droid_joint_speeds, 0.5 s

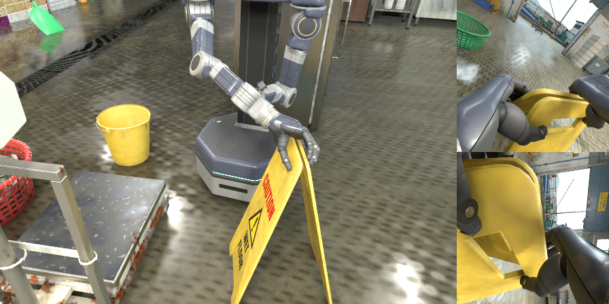R joints -28 69 -34 24 77 -37 -102, 629 296 582, 62 36 -70, -31 93 20, 38, tips 14 18 124, 21 71 125, 4 71 125, -13 70 122, -27 68 109. L joints -77 11 59 98 -80 -78 149, 506 255 559, 89 30 -34, 32 -95 -1, 49, tips 16 -14 125, 21 -76 125, 4 -81 125, -13 -85 122, -27 -87 109. Torso joints 203. Camera 1360 320 1108, -78 -24 -57, -31 95 1

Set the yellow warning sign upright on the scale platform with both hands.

[0.23, 0.05, -0.14, 0.50, -0.27, -0.24, 0.55, 0.77, 0.000, 0.000, 0.000, 0.000, 0.000, 0.000, 0.000, 0.000, 0.000, 0.000, 0.000, 0.000, 0.000, 0.000, 0.000, 0.04, 0.35, -0.07, 0.23, -0.19, 0.00, -0.43, 0.65, 0.003, -0.001, 0.000, 0.000, 0.000, 0.000, 0.000, 0.000, 0.000, 0.000, 0.000, 0.000, -0.002, 0.003, 0.001, 0.000]
